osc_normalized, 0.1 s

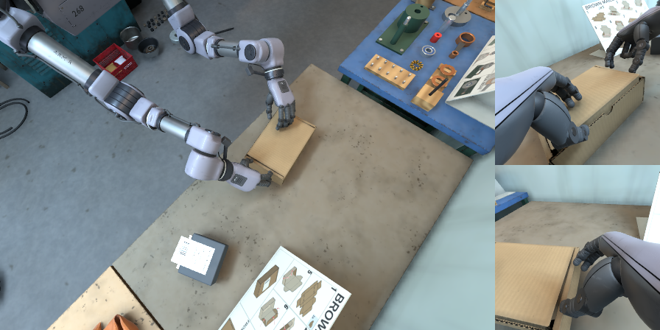R 719 -77 87, -1 62 -78, 100 -6 -7, 60, tips 15 9 125, 24 84 125, 5 84 125, -11 40 66, -27 38 59. L 658 100 97, 8 -40 -91, -92 32 -22, 43, tips 13 -25 123, 24 -85 126, 5 -80 125, -15 -89 122, -36 -87 109. Base. Camera 866 -289 802, -24 26 -93, 81 58 -5

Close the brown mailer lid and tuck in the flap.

[0.000, 0.000, 0.000, 0.000, 0.000, 0.000, -0.23, 0.000, 0.000, 0.000, 0.000, 0.000, 0.000, 0.000, 0.000, 0.000, 0.000, 0.000, 0.000, 0.000, 0.000, 0.000, -0.007, 0.002, 0.013, 0.000, 0.000, 0.000, -0.35, 0.003, 0.032, 0.001, 0.000, 0.000, 0.000, 0.000, -0.017, -0.003, -0.001, -0.018, 0.001, -0.002, -0.008, -0.001, 0.000, 0.000, 0.000]
